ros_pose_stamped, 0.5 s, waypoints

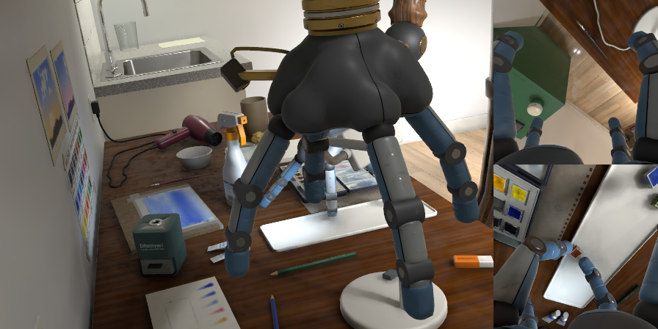R 491 65 28, 0 0 -100, 32 95 0, 22, tips 0 -21 179, 146 0 158, 0 21 179, -144 0 159. L 680 661 288, 0 0 -100, 0 -100 0, 195, tips 0 110 179, 110 0 179, 0 -110 179, -110 0 179. Base. Camera 848 1082 526, -17 -93 -34, -97 22 -12
right_pose: {position: {x: 0.4910, y: 0.0646, z: 0.0282}, orientation: {x: 0.162, y: 0.987, z: -0.001, w: 0.000}}
right_gripper: {position: 0.0222}
right_thumb: {thumb_x: 0.0000, thumb_y: -0.0210, thumb_z: 0.1786}
right_index: {index_x: 0.1457, index_y: 0.0000, index_z: 0.1575}
right_middle: {middle_x: -0.0001, middle_y: 0.0207, middle_z: 0.1786}
right_ring: {ring_x: -0.1441, ring_y: -0.0001, ring_z: 0.1593}
left_pose: {position: {x: 0.6801, y: 0.6613, z: 0.2884}, orientation: {x: 1.000, y: 0.000, z: -0.001, w: 0.000}}
left_gripper: {position: 0.1954}
left_thumb: {thumb_x: 0.0000, thumb_y: 0.1097, thumb_z: 0.1788}
left_index: {index_x: 0.1098, index_y: 0.0000, index_z: 0.1788}
left_middle: {middle_x: 0.0000, middle_y: -0.1098, middle_z: 0.1788}
left_ring: {ring_x: -0.1098, ring_y: 0.0000, ring_z: 0.1788}
base: {forward: 0.0000, left: 0.0000, turn_left: 0.000}

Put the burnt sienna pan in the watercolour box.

right_pose: {position: {x: 0.4915, y: 0.0646, z: 0.0268}, orientation: {x: 0.162, y: 0.987, z: -0.001, w: 0.001}}
right_gripper: {position: 0.0124}
right_thumb: {thumb_x: 0.0000, thumb_y: -0.0160, thumb_z: 0.1786}
right_index: {index_x: 0.1455, index_y: 0.0000, index_z: 0.1579}
right_middle: {middle_x: -0.0002, middle_y: 0.0158, middle_z: 0.1786}
right_ring: {ring_x: -0.1462, ring_y: -0.0001, ring_z: 0.1570}
left_pose: {position: {x: 0.6802, y: 0.6614, z: 0.2883}, orientation: {x: 1.000, y: 0.000, z: -0.001, w: 0.000}}
base: {forward: 0.0000, left: -0.0002, turn_left: 0.000}
